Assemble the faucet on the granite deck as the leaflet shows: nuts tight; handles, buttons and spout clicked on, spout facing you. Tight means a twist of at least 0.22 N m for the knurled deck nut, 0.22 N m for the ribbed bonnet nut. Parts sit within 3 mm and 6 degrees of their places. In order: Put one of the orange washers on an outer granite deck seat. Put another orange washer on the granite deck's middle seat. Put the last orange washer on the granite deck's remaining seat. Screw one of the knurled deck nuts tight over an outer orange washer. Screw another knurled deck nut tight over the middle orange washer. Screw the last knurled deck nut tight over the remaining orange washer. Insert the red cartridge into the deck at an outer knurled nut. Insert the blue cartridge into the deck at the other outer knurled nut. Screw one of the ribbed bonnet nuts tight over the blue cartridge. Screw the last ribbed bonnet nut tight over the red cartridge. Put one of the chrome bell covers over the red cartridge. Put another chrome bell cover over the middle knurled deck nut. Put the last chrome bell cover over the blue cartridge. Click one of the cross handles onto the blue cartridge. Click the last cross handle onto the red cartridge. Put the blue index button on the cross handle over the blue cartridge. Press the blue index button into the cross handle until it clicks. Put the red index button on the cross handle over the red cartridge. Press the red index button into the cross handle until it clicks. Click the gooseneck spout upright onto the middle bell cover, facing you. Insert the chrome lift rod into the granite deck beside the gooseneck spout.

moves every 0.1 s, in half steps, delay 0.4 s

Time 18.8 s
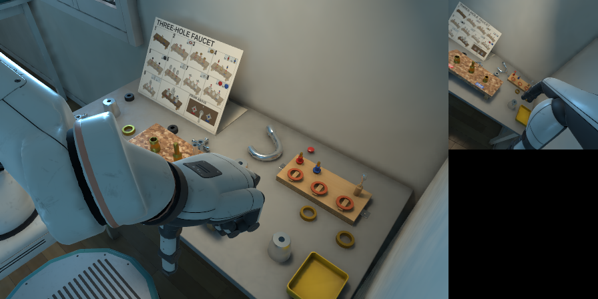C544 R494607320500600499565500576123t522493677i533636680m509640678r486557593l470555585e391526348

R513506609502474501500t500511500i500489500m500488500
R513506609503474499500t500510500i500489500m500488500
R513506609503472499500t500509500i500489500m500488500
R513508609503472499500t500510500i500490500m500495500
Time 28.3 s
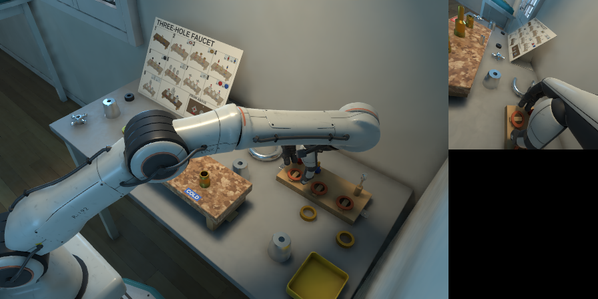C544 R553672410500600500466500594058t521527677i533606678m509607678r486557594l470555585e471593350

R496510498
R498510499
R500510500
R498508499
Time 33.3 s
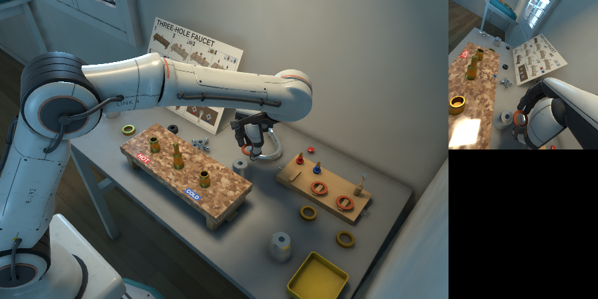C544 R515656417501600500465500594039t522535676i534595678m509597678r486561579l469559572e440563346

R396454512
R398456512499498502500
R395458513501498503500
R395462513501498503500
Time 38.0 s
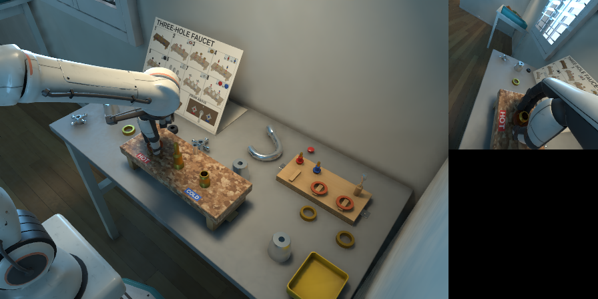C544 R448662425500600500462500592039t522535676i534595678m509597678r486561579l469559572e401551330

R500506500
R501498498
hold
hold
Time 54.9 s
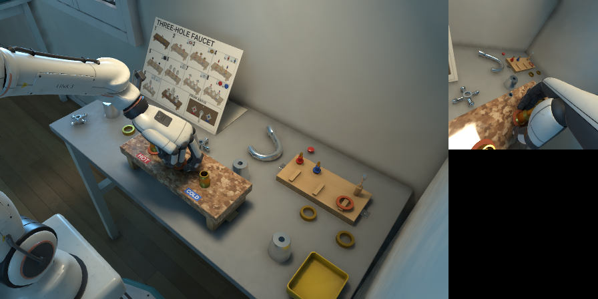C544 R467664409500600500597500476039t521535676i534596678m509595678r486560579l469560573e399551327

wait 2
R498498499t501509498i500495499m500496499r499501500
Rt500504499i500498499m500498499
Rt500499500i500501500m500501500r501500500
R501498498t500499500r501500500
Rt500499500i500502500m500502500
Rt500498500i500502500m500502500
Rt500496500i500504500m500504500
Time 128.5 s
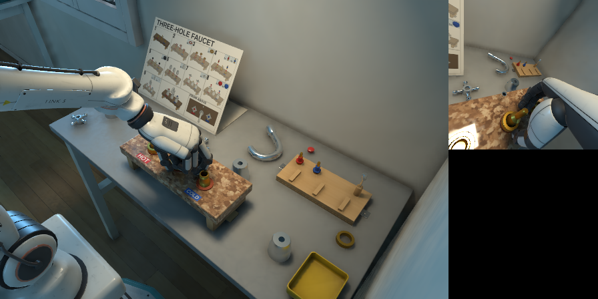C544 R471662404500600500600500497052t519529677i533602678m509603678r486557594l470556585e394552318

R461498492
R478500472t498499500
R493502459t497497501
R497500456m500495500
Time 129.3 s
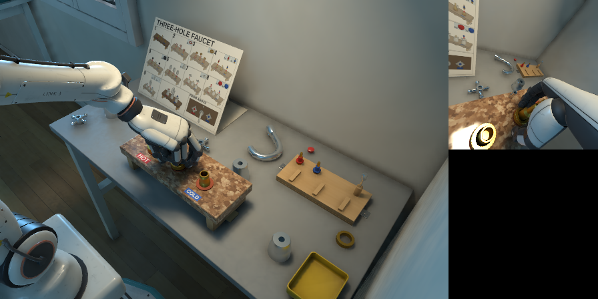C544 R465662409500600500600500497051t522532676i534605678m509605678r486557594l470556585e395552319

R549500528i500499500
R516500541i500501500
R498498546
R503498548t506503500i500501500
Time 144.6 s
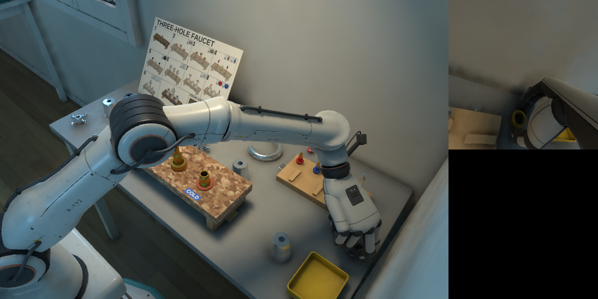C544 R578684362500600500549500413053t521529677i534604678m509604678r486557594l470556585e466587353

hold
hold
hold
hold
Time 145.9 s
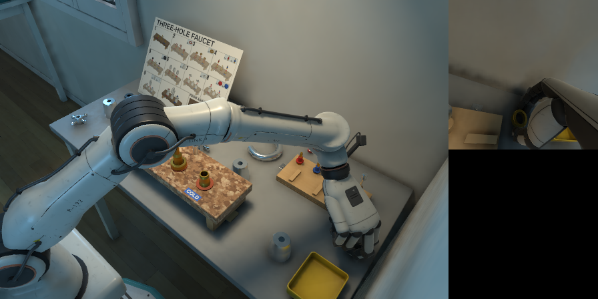C544 R578685363500600500549500413045t521533677i534600678m509599678r486557594l470556585e466588354

Rt500502499i499500500m500499499
Rt500507499i499499500m500497499r500500498l500500498
Rt501513498i499497499m500494499r500500496l500500496
Rt501513498i500495499r500500496l501500496
Rt501513497i499494499m500493498r500500496l501501496
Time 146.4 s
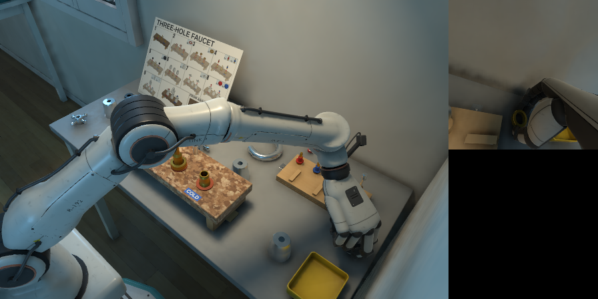C544 R579685362500600500549500413040t521534677i534595678m509595678r486557594l470556585e466587353

Rr500500496l501501496
Rr500501496
Rr500501496l500501497
Rr500501496l500501497
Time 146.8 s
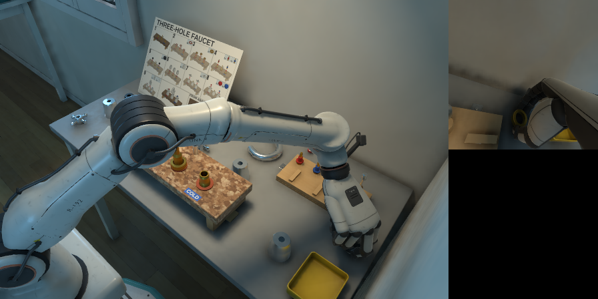C544 R578685363500600500549500413037t522537677i534596678m509594678r486557590l470556581e466587354

hold
R498486499t500512497r499501497l500501497
R496470498
R490460502500498500500r499502498l500501498
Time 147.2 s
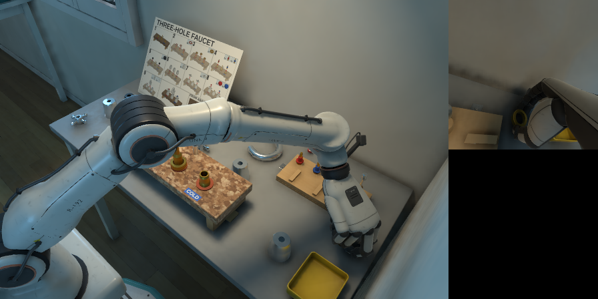C544 R579685363500600500549500413037t522537676i533596678m509594678r486558584l470558576e466587354

R479462507500494500500
R455466514500492500500
R434462521500492500500r500502499
R416460526500490500500
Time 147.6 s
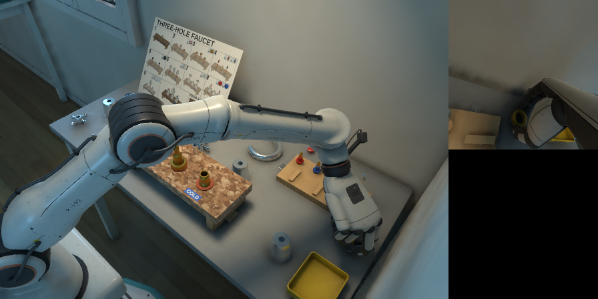C544 R578681362500600500549500413037t522537676i533596678m509594678r486558581l469559573e466587353

R408460529500488500500
R407462530499488502500
R407462530499488502500
R407464530499488502500
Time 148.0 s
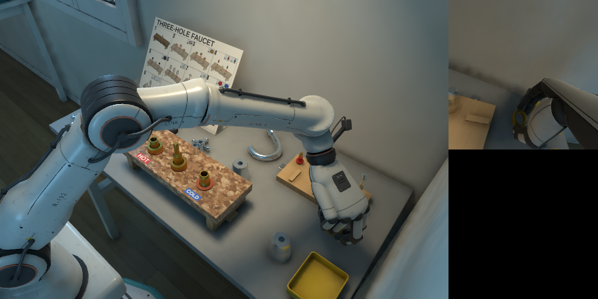C544 R567674366500600500554500416037t522537676i533596678m509594678r486561580l469559572e457577352

R405464529501488503500
R405464529501488503500
R405464529501488503500
R407464530500488504500
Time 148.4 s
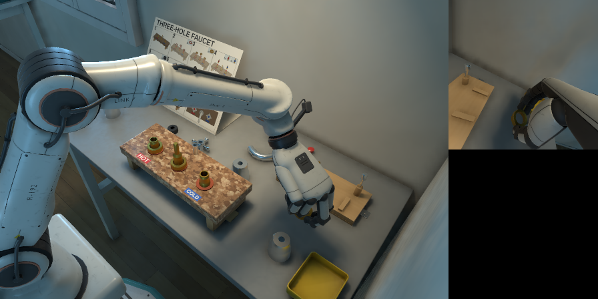C544 R547666372501600500562499421037t522537676i533596678m509594678r486561580l469559572e440564350

R407464530500488504500
R405464531498488504500
R405466531499488502500
R407466530501488503500
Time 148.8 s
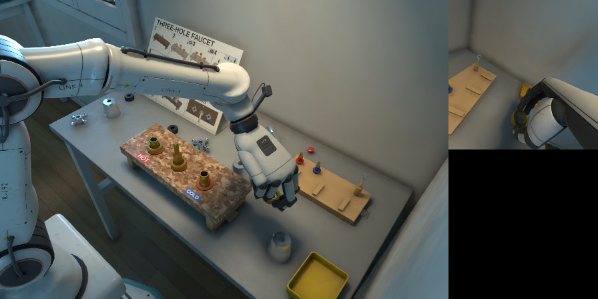C544 R529660378502600500568499427037t522537676i533596678m509594678r486561580l469559572e423556345

R408468529500488504500
R418472527500490504500
R428480525500492504500
R449492517502492505500
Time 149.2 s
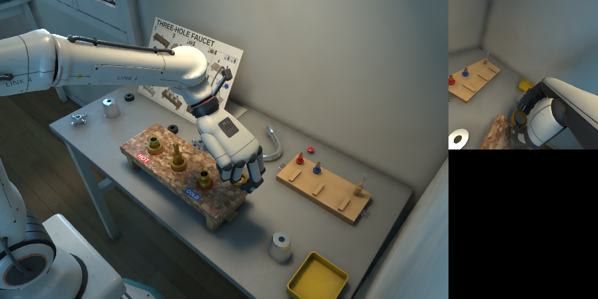C544 R506651386502600500575498434037t522537676i533596678m509594678r486561580l469559572e409552337

R468504511
R484514506501496503500
R495522502t499512498i500494498
R500518500
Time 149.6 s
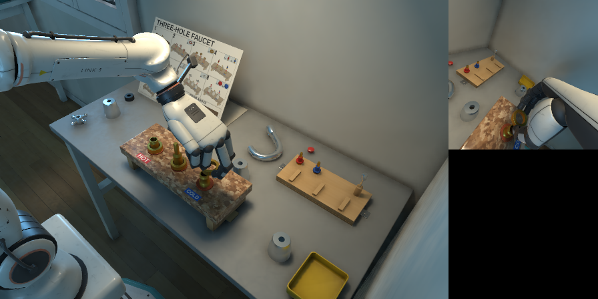C544 R489646391501600499580499440037t522537676i533596678m509594678r486561580l469559572e400551329

R501510498
hold
hold
R500498500
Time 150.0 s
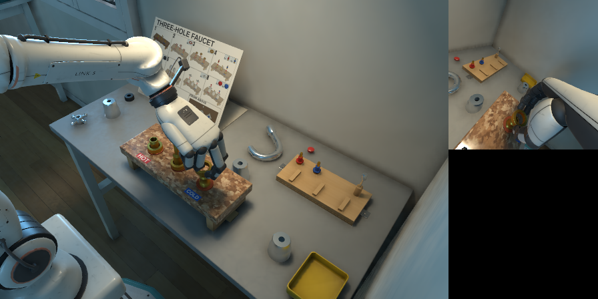C544 R486650392500600500581500442037t521536676i534595678m509594678r486561580l469559572e399551328

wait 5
R501500498t502513497m499493498
hold
hold
R501498498
hold
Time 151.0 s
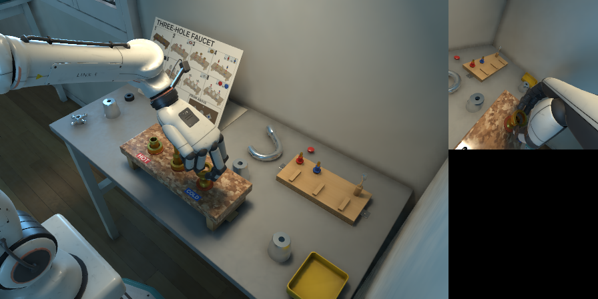C544 R486651392500600500581500442037t520536677i534595677m509594678r486561580l469559572e400551329

R501500498
R501504498
R498508499
R498510499
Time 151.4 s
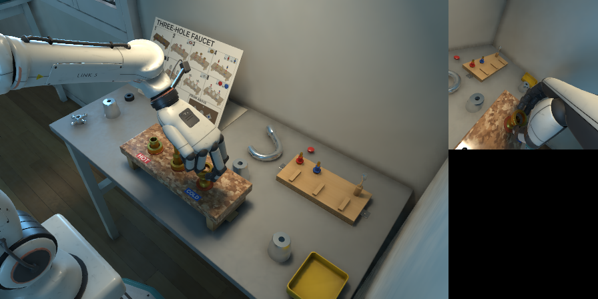C544 R487651392500600500581500442036t521537677i534595678m508594678r486561580l469559572e400551329

R500510500
R501510498
R501510498
R499510497
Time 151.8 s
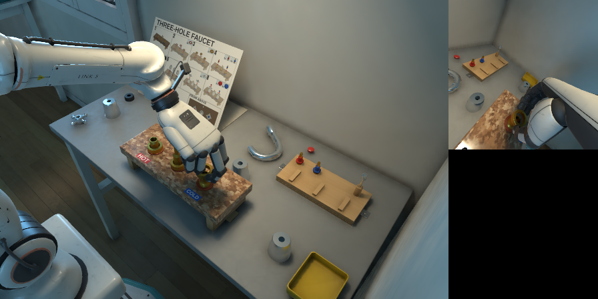C544 R486652392500600500581500442036t522537677i534595678m508594678r486561580l469559572e400551329

R498510499
R498510499
R500510500
R501510498
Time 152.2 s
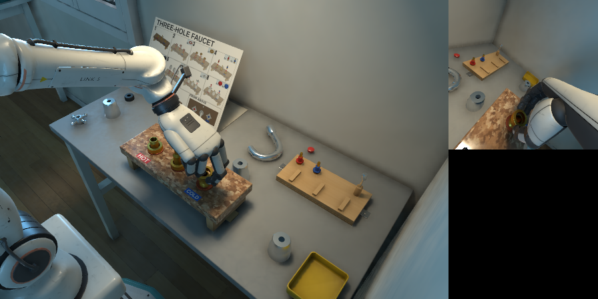C544 R487655392500600500581500442036t522537677i534595678m508594678r486561580l469559572e401551330

R501510498
R501510498
R500510500
R500506500
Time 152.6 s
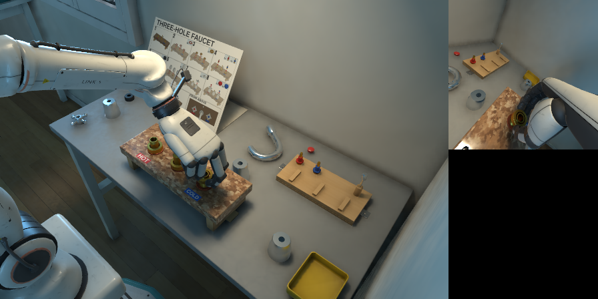C544 R487657392500600500581500442036t522537677i534595678m508594678r486561580l469559572e401551331

R498504499
R499506497
R501506498
R501506498
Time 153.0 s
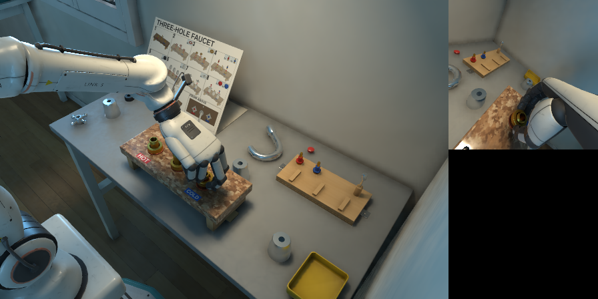C544 R487660392500600500581500442036t522537677i534595678m508594678r486561580l469559572e402551332

hold
R501504498
Rt500513497m500495498
hold
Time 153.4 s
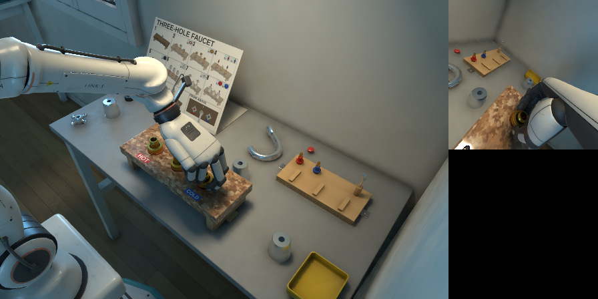C544 R486661392500600500581500442036t522536677i534595677m508593678r486561580l469559572e402551332

hold
R501498498
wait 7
Rt500510498i500497499m500496499
Rt500503500i500499500m500499500
Rt500499500i500501500m500501500
Rt500499500i500501500m500501500
Rt500499500i500502500m500502500r501500500l499500500
Rt500498500i500503500m500503500
Rt500496500i500505500m500506500r500499502l500499502
Rm500506500r499498506
Rt500499500r499498505l502498507
Ri500501501r500498509l501499504
R498500499m501501500l501498507
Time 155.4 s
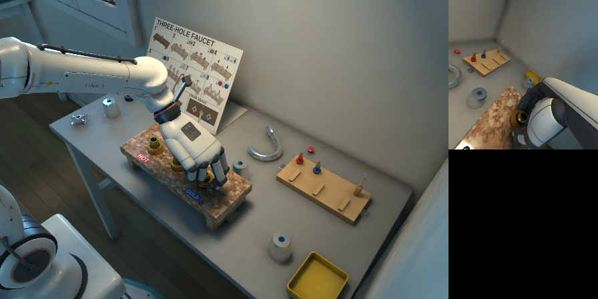C544 R487661392500600500581500442042t521533677i534597677m508596678r487561580l468559572e402551332

R498504499r500499506l501499506
R502508501l501498504
R515508519r500500502l501500502
R525502535i499501500
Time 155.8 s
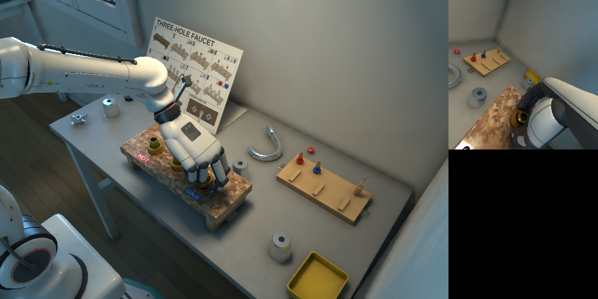C544 R487661392500600500581500442050t521530677i534602678m508602678r486558587l469557578e402551332

R510500534
R488498521
R476498495
R477498475
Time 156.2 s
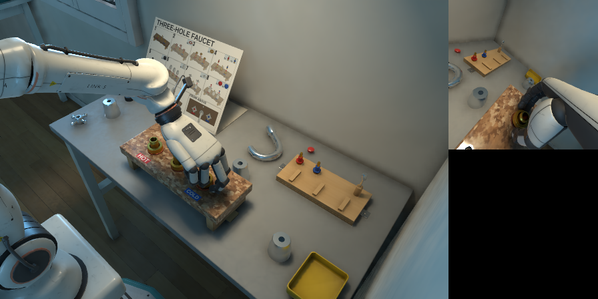C544 R488662394500600500581500442050t521531677i534602678m509602678r486557593l470555584e404552334

R475500465m499495499
R473500464m499494499
R474500467m499494499
R478500467i500496499
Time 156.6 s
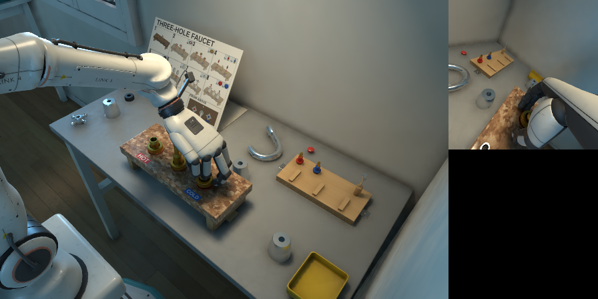C544 R487662398500600500581500442052t521531677i533603678m510607679r486557593l470556584e405552337

R510500465i500494499m500501500
R542498469i500494499
R543498499i500498500
R527500531i500501500
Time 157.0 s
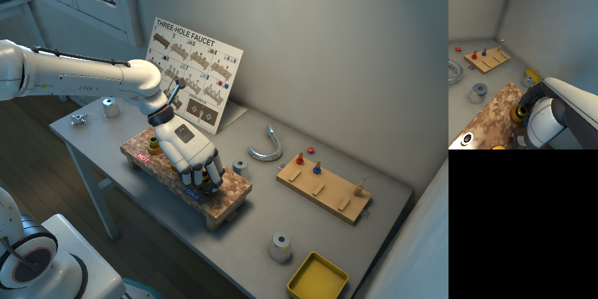C544 R482662391500600500581500442052t521531677i534607679m509602678r486557593l470556584e400551330

R529500541
R533500536t506506499
R507500539t507509499
R473498538t504509499
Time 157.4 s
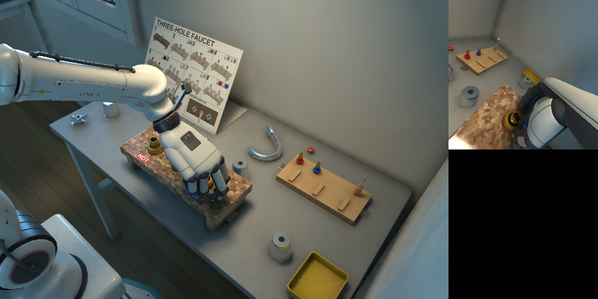C544 R487662387499600501581501442052t518528677i534601678m509602678r486557594l470556584e400551330

R462498515t501503500
R471500481t498499500
R475500465
R475500465m499494499
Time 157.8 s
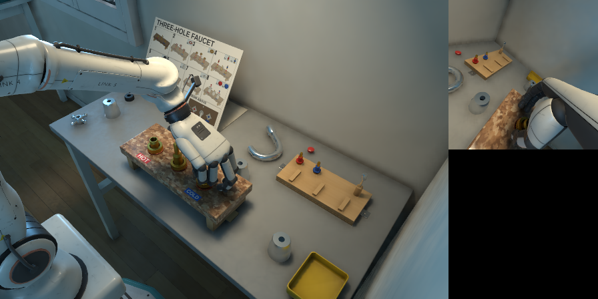C544 R491663396499600500581500442051t522530676i534602678m509603678r486557594l470556584e406552337

R474500467m500494499
R478500467
R510498467i498494500m500501500
R541498471
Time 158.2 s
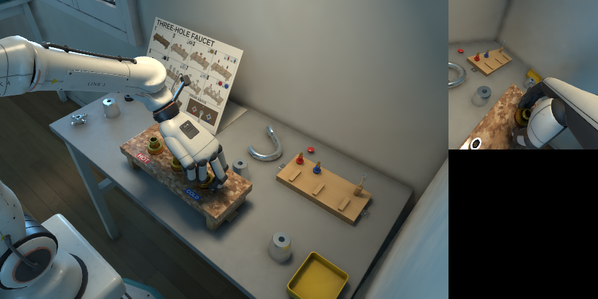C544 R485662395500600500581500442052t522532676i534603678m509606679r486557594l470556584e403551333

R545500500i500499500
R530500530
R530500539
R533500536t506505500i500501500
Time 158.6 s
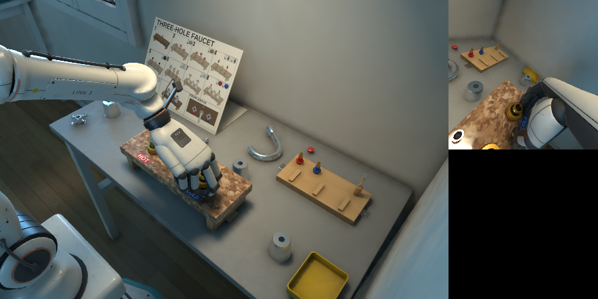C544 R482662388500600500581500442049t521531676i534603678m509601678r486557594l470556584e399551328

R506500538t507509500
R473498540t505510500
R463498516t501504500
R471500481t498499500
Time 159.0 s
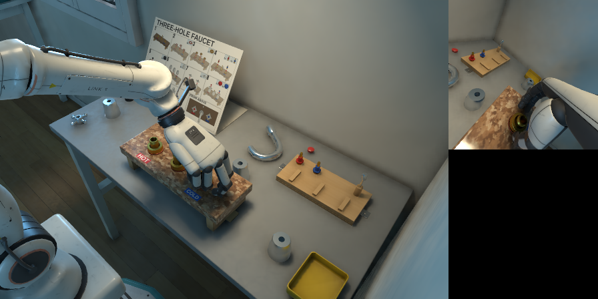C544 R490662391499600500581501442057t517523677i534602678m509602678r486557594l470556584e404552334

R475500465m500496499
R475500465m500494499
R474500467m500494499
R478500467i499496499
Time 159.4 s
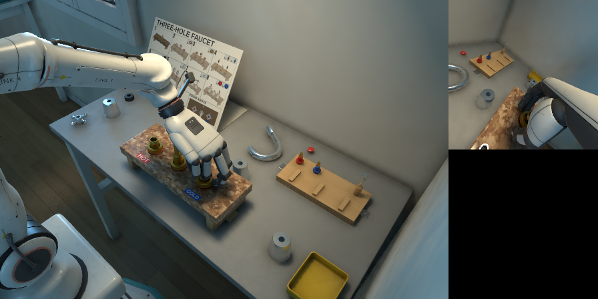C544 R487662398500600500581499442050t524533677i534602678m509606679r486557594l470556584e405552337

R510500467i499494499m500501500
R543498472i499495499
R542498501i500499500
R528500529i500501500
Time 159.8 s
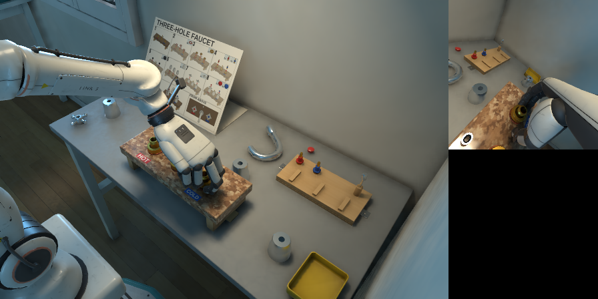C544 R482662391500600500581500442051t522531677i534607679m509601678r486557594l470556584e400551330

R530500539
R533500536t506505500
R507500539t506509499
R472500540t504510499
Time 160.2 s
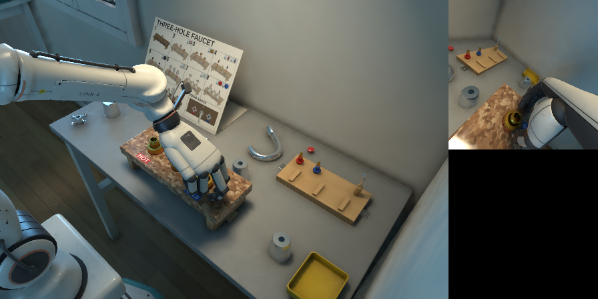C544 R487662387499600500581501442052t518528677i533601678m509602678r486557594l470556584e400551330

R463498516t501503499
R471498481t499499500
R475500465
R475500465m499494499
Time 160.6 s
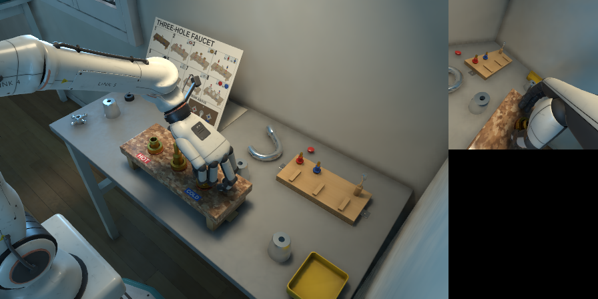C544 R491663395499600500581500442052t522529677i533602678m509602678r486557594l470556584e406552337

R474500467i500499500
R476500466i500496500
R510500467i499494500m500501500
R541500471i499494500
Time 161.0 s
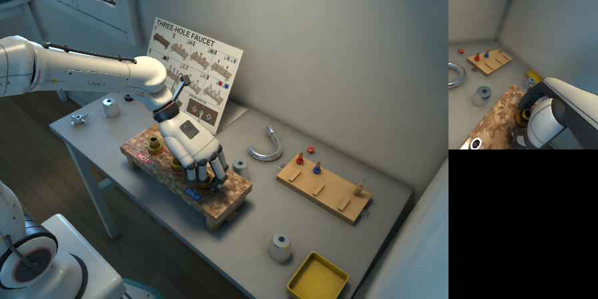C544 R485662395500600500581500442052t522532676i534604678m509606679r486557594l470556584e403551333

R542500501i500499500
R528498529i500501500
R532498540
R533500536i500501500
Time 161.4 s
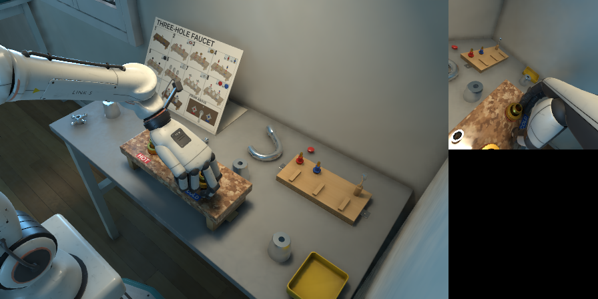C544 R483662388500600500581500442049t522531676i534603678m509601678r486557594l470556584e399551328

R506500538t505509500
R473498540t503509500
R464498514t501503500
R471500481t499499500
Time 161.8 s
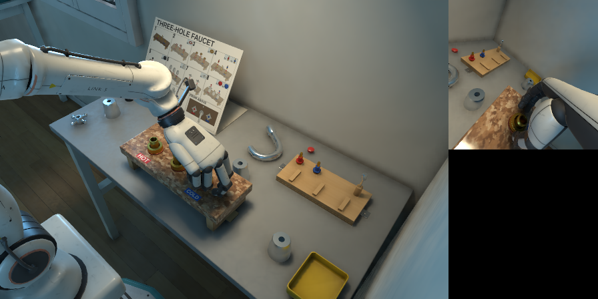C544 R490662392499600500581501442057t518524677i533602678m509603678r486557594l470556584e404552334

R475500465m500496499
R475498465m500494499
R474500467
R478500467
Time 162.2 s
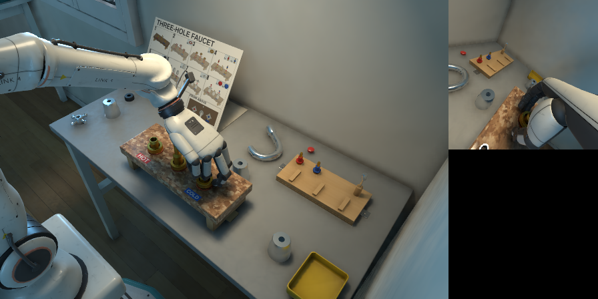C544 R488662398500600500581499442050t523533677i533602678m509606679r486557594l470556584e405552337

R509500464i499494499m500501500
R541500467
R537500480i500499500
Ri500501500
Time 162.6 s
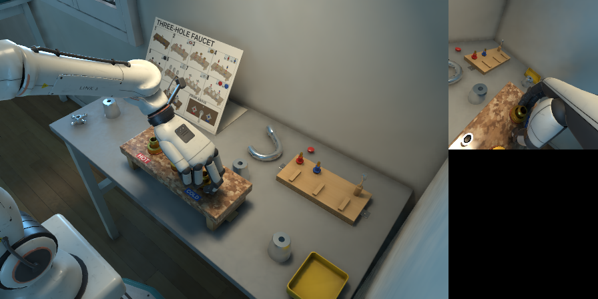C544 R483662391501600500581500442051t522531677i534607679m509602678r486557594l470556584e401551330

hold
hold
R508498520t501504499
R516498539t502504499
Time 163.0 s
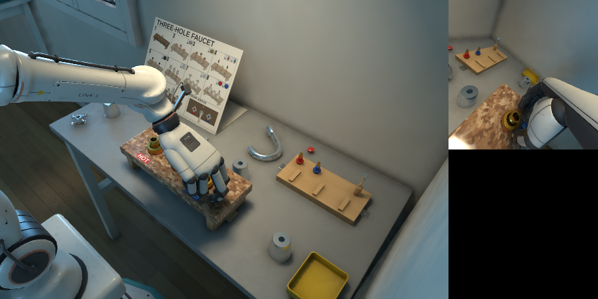C544 R487663385499600501581501442052t521529677i533601678m509602678r486557594l470556584e399551328

R530500544t505504500
R533500536t507507500
R507498537t507511499
R473498538t504510499
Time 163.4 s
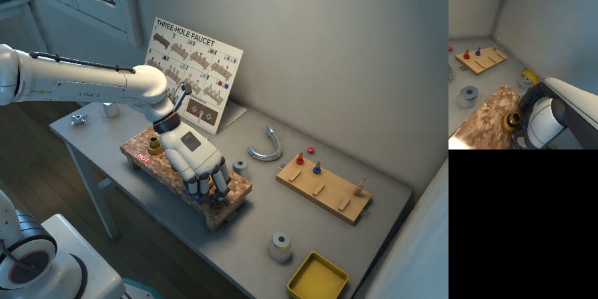C544 R487662387500600500581500442053t518528677i533602678m509603678r486557594l470556584e400551330

R463498516t500503500
R471500481t498498500
R475502465t497496500m499496499
R473500464m499494499
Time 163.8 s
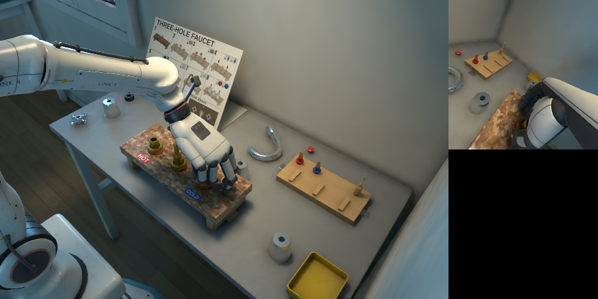C544 R491663395499600500581500442050t523531677i533602678m509603678r486557594l470556584e406552337

R474500467m499494499
R479500465
R510500465i499494499m500501500
R543500472i499495499
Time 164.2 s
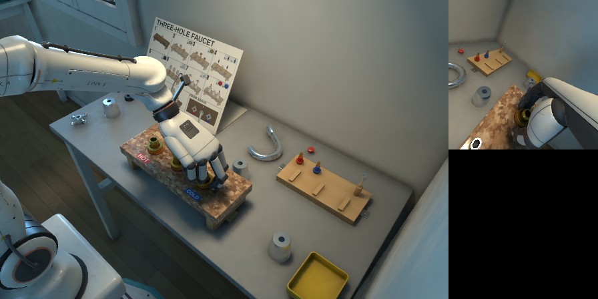C544 R485662395501600500581500442051t522532676i534603678m509606678r486557594l470556584e403551333

R542500501i500499500
R528498529
R529498541
R533500538t506506500i500501500
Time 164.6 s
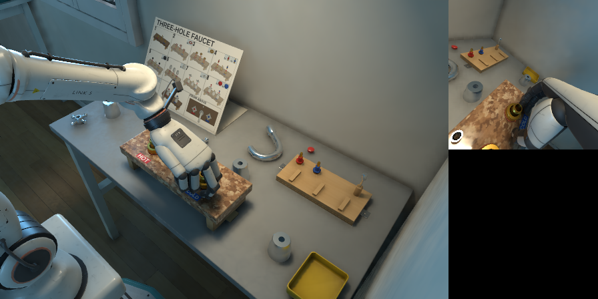C544 R483662388500600500581500442050t521530676i534603678m509601678r486557594l470556584e399551328

R506500538t506509500
R473498538t504510500
R464498514t501503500
R472500484t499499500
